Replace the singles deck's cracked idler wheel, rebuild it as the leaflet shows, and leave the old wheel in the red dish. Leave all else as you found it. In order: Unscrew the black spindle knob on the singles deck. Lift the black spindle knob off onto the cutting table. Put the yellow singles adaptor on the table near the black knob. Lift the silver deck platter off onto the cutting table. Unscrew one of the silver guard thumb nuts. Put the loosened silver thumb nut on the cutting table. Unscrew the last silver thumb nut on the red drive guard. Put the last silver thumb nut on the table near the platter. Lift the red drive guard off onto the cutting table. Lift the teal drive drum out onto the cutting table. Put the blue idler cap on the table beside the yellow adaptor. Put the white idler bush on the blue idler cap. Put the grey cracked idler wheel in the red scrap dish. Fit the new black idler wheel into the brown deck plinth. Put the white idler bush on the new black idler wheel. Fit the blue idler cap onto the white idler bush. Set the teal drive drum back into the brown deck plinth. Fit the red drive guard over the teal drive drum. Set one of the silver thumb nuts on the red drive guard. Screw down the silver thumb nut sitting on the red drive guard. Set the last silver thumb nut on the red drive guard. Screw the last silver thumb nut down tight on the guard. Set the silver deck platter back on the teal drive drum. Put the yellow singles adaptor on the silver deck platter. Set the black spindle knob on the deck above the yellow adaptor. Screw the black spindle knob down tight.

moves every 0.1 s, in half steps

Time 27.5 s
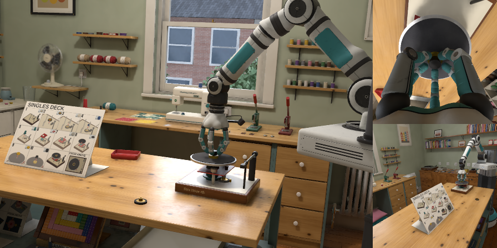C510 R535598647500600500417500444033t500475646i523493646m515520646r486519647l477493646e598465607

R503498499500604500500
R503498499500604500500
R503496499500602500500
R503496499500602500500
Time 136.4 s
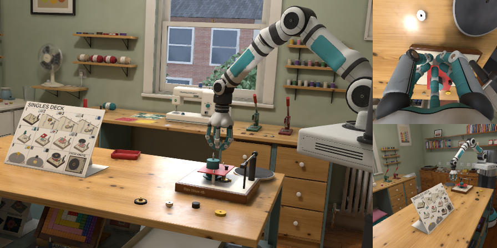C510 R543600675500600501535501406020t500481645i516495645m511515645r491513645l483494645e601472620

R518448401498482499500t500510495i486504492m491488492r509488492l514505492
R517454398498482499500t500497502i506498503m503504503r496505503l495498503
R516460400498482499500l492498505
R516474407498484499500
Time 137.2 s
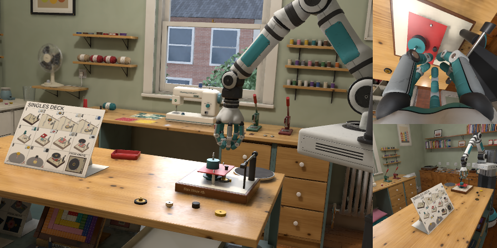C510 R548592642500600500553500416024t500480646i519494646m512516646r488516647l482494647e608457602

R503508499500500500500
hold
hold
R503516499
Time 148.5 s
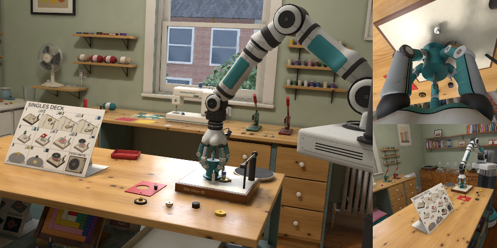C510 R535614647500600500494500400045t500470646i529490646m518525647r482525646l471490646e591474611

Rt500516493i477508488m485480488r513482489l522507489
Rt500515493
hold
Rr514483490
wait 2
R502480501
R502462501
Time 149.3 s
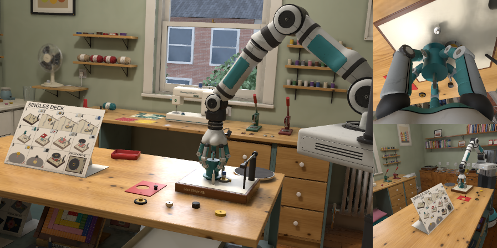C510 R535613647500600500494500400044t500470646i528491646m518524646r482524646l471490646e592473611

R503450499
R503444499
R503424499
R502404501
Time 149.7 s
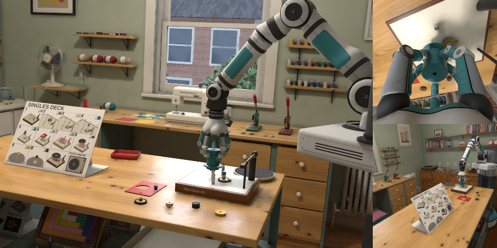C510 R535601647500600500494500400044t500470646i528491646m518524646r482524646l471491646e597467608

R503398499
R501410498
R487440487
R471472471
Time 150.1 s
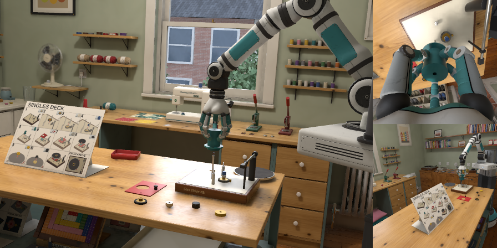C510 R534584646500600500494500400044t500470646i528491646m518524646r482524646l471491646e604460603

R455504453
R442528440500502500500
R436544433
R436552433499500502500
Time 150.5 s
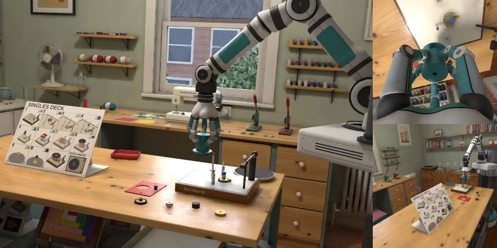C510 R521588634501600501493501400044t500470646i528491646m518524646r482524646l471491646e596464599

R440556436i478507489m487480488
R441558437
R442564440
R445568442
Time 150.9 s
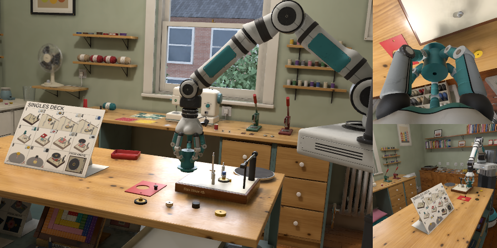C510 R510600622500600500494500400044t500470646i528490646m518524646r482524646l471491646e584475596

R452574449
R461576457
R476570472
R489556488
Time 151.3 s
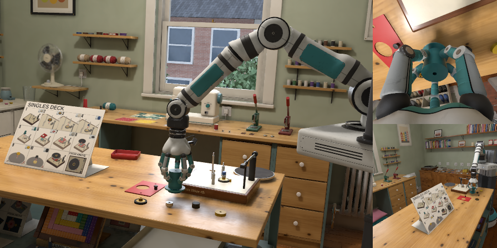C510 R499618611501600500494500400044t500470646i528490646m518524646r482524646l471491646e574488593

R499534497
R504518501
R504506501
hold
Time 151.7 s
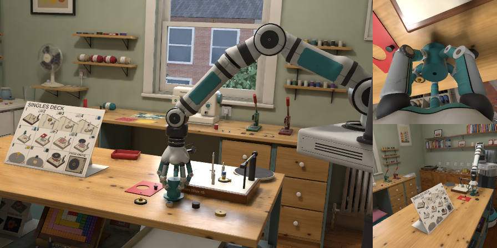C510 R499624610500600500494500400044t500470646i528490646m518524646r482524646l471491646e572491593

hold
Rt500511495i484506493m489485492r511487493l517505492
Rt500504499i494502498m496495498r504495498l506502498
Rt500499500i501500500m501500500r500501500l499500500
hold
R503498499t500499500m500500499r500501500
Ri500500499m500500499r499500500l499500500
Rt500497500i502499500m501502500r498502500l498499500
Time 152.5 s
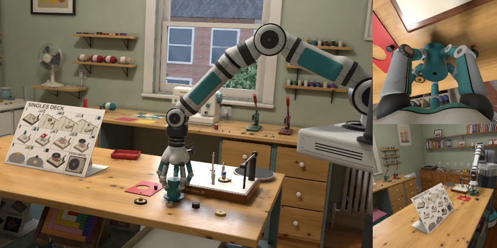C510 R499624610500600500494500400049t500468646i530490647m520526646r481526647l469490647e572491593

Rt500493500i507498500m504506500r496506500l493497500
Rt500491500i510497500m505508500r495507500l492497500
Ri507498500m504506500
Rt500497500
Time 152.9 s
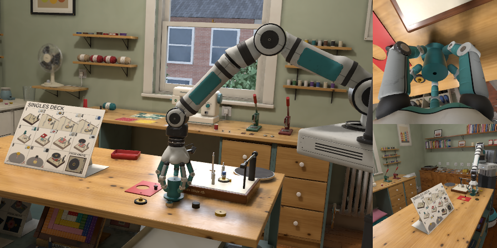C510 R499624610500600500494500400065t500459647i538487647m524532647r477532647l462487647e572491593

Ri501500500
R502496501
R502484501
R503468499
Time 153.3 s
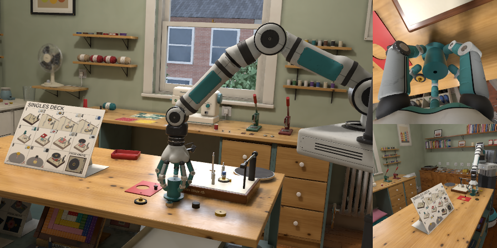C510 R498622611500600500494500400067t500459647i539487647m525533647r476533647l461487647e572491593

R503448499
R503440499
R503458499
R503484499
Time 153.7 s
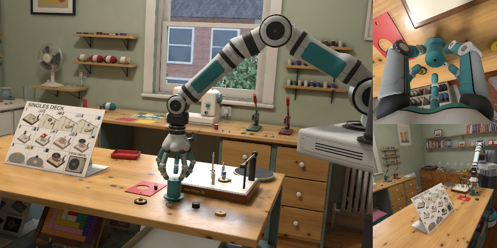C510 R499613610499600500494500400067t500459647i539487647m525533647r476533647l461487647e575485592

hold
hold
R506476502t500502500i499501500m499499500r501499500l502501500
R513454506500504500500t500505500i495502500m497496500r503496500l505502500
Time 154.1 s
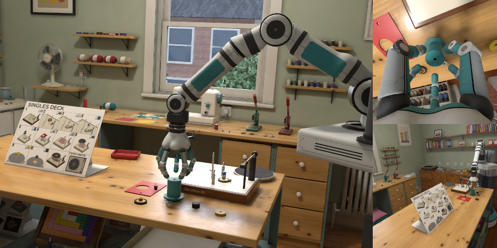C510 R499610611500600500493500400066t500460647i539487647m524533647r476533647l462487647e576484592

R531440518500512500500t500508500i492503500m495493500r505493500l508503500
R551440532500518500500t500510500i490503500m493491500r507491500l510504500
R566444542500524500500t500511500i489504500m493491500r507490500l511504500
R574450547500528500500t500511500i489504500m493490500r507490500l511504500
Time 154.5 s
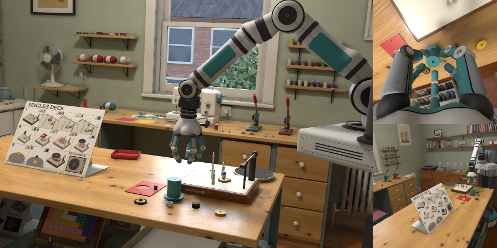C510 R510598618499600500478500402042t500472647i528491647m517524647r483523647l472491647e585473594

R579456551500528500500t500503499i496501498m497496498r503496498l505501498
R581460552501528498500t500508497i488504495m493490495r507490495l512504495
R581464552499530497500t500502500i498500500m499499500r501498500l502501500
R581468552498530499500t500502500i498501500m499498500r501498500l502501500
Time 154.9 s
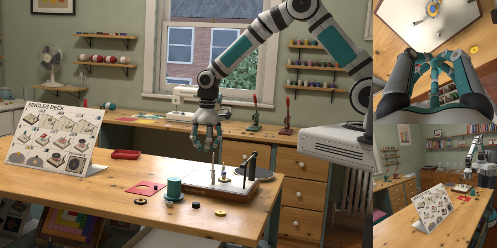C510 R527590629500600500458500409026t500478645i520494645m512517645r488517645l481494645e597462597

R584476554500530500500t500506497i492502496m495493496r505493496l508502496
R584482554501530498500t500500501i501500501m500501501r500501501l499499501
R574496547501528498500t500502499i497501499m498497499r502497499l504501499
R558510539501522498500t500496503i506498504m503505504r497505504l495498504
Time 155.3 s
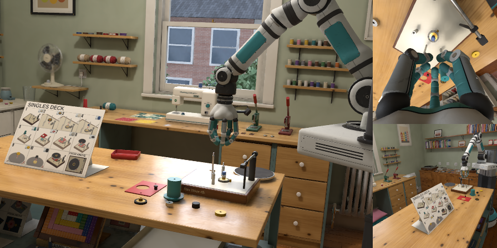C510 R543588640500600500439500420022t500480645i518494644m511515644r489515644l483494645e607457600

R537526524501514498500t500501500i499500500m500499500r501499500l501500500
R518534509t500506497i492503496m495493496r505493496l508503496
R506524502t500499501i501500501m501502501r499502501l497499501
Rr497504502
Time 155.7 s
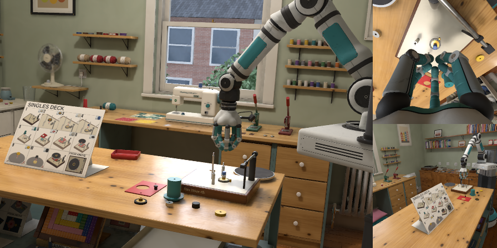C510 R546594643500600500436500423019t500481645i516495644m510514644r490513644l484495644e606458603

Rl493498503
hold
R503502499
R503520499
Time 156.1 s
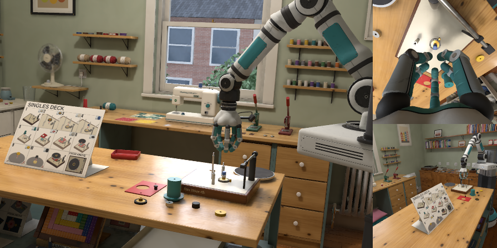C510 R546594643500600500436501423028t500478647i520494646m513518646r487518646l479493646e606458603

R503544499
R503568499499500502500
R503580499
R503574499
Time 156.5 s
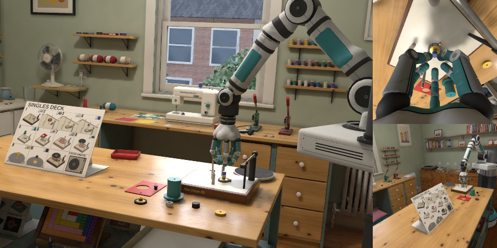C510 R546610642500600500436500423028t500478647i520494646m513518646r487518646l479493646e599465608

R503558499
R503538499
R504522498
R503508499
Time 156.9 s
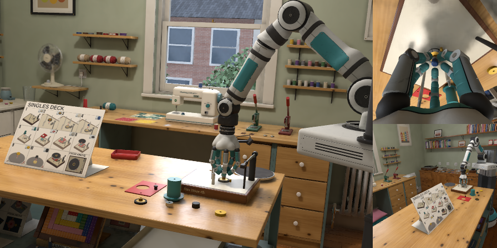C510 R546618642500600500436500423028t500478647i520494646m513518646r487518646l479493646e595470611

R503502499
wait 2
Rt500503499i499500500m499499500r501499500l501500500
Rt500506499i496501500m497496500r503496500l504501500
Rt500506500
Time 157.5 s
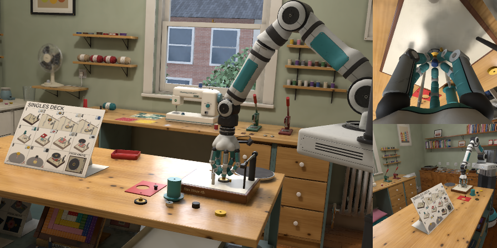C510 R546618642500600500436500423025t500481646i519494647m512517647r488517647l480493647e594471611

Rt500504500i495501500m497496500r503496500l505502500
Rt500504500i495502500m497496500r503496500l505502500
Rt500505500i495502500m497496500r503496500l505502500
Rt500501500i495502500m497496500r503496500l505502500
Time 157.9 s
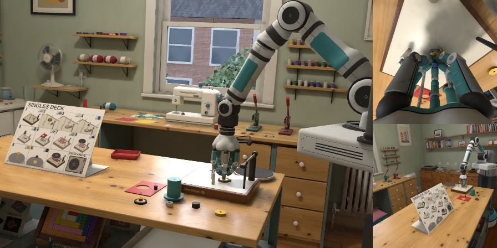C510 R546618642500600500436500423014t500485647i514495647m509513647r491512647l485495647e594471611

Rt500499500i499500500m500499500r500499500l503501500
R503498499t500509495i488504493m493489493r507489493l512504493
Rt500518489i477507483m486480483r514480483l522507483
Rt500524484i469510475m481474475r519475475l530510475
Rt500522485i470510476m482475477r518476477l529509477
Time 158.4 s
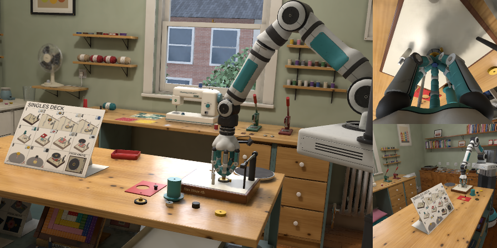C510 R546618642500600500436500423010t500487646i513496646m507511646r493510646l488496646e594471611

Rm484475478l528509478
Rl527509479
hold
hold
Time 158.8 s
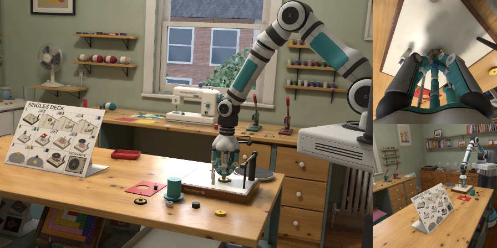C510 R546618642500600500436500423010t500487646i513496646m506511646r493510646l489496646e594471611

R503494499
R503492499
R503490499m485474478
R503486499
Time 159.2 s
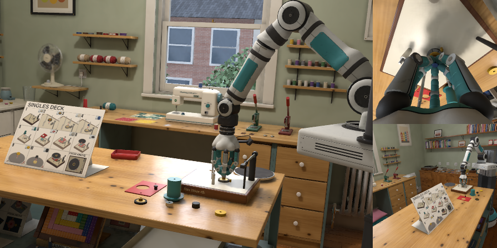C510 R546618642500600500436500423009t500487646i513496646m506511646r493510646l489495646e595470611

R503486499t500521486r517477479l526511479
R503486499
R503484499i470509476m486473478
R503484499
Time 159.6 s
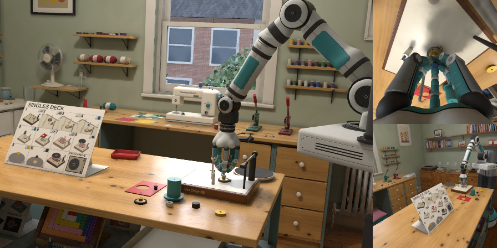C510 R546614642500600500436500423009t500487646i513496646m507511646r493510646l489496645e596469610

hold
hold
R502498501
hold
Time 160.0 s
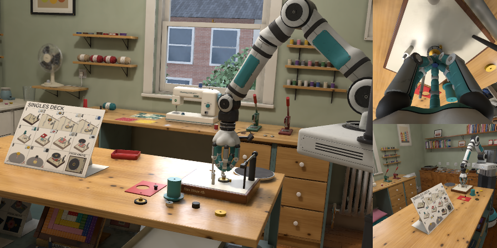C510 R546613642500600500436500423009t500487646i513496646m507511646r493510646l489496645e597468609

R503494499
R503484499m487472477l525511479
R503468499
R503446499
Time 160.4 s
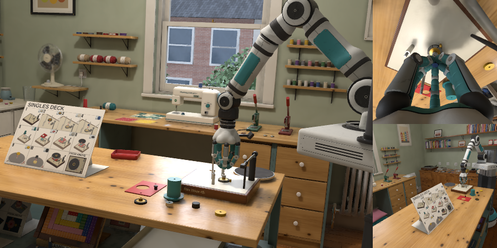C510 R546610642500600500436500423009t500487646i513495647m507511646r494510645l489496645e598466608

R504428498
R506424487i469511475r515477480l524511481
R509430472
R513448441
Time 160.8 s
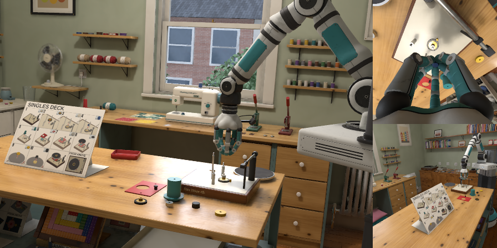C510 R547595640499600500436500423009t500487646i513495647m508511646r494510645l489497645e606458602

R517466413
R521484396
R522498392
R522510392t501521486i469511474l524509482
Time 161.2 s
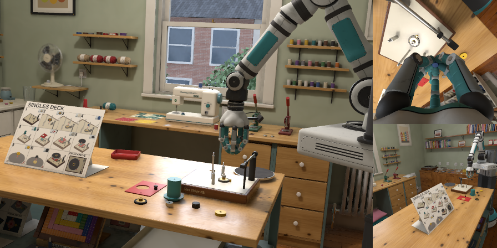C510 R550591619500600501436500423009t500487646i513495647m508511646r494510645l489497645e612452591

R522520395
R523530397
R522538399
R520550405
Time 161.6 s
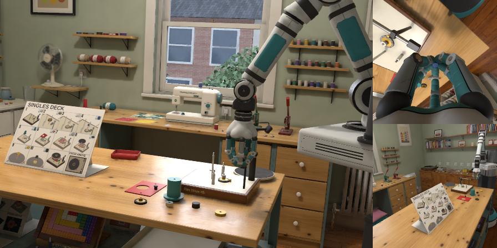C510 R554596599500600501436500423009t500487646i513495647m508510646r494510645l489496645e611451583

R518560411t501521486i469512474r514477481
R516572422
R516582433
R512592450
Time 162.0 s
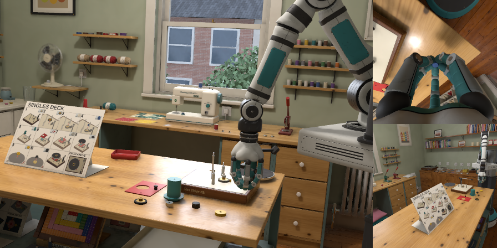C510 R558613579500600501436501423009t500487646i513496647m508511646r494510645l489496645e600457577

R509596465
R507584483
R503564495t501521486i468512473m486472476r514477481l523510483
R503540499t501521486
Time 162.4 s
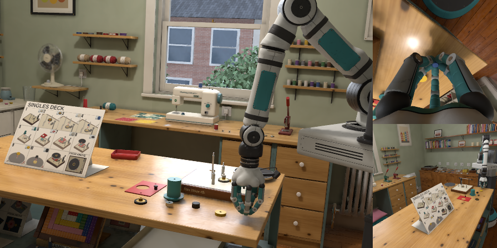C510 R559631574500600500436500423009t500487646i513496647m508511646r494510645l489496645e585469575

R503520499t501521486
R502506501t501521486
Rt501521486r513478482
R503500499t502521486
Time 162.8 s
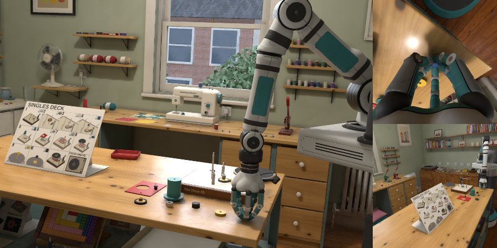C510 R559634574500600500436500423009t500487646i513496647m508511646r494510645l489496645e583472575

Rt502521485l522510483
Rt502521486
Rt502521486
Rt501511494i482507488m492484490r507488492l512505493
